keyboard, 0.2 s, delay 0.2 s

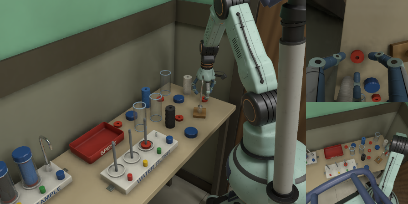R 248 758 1253, 0 100 0, -82 0 -58, 61, tips 0 -39 147, 33 20 146, -33 19 146. Base. Camera 1619, -1 54 84, 100 2 0

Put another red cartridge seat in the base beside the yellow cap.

> f5 x9 thumb 0 6 0 index -5 -3 0 middle 5 -2 0
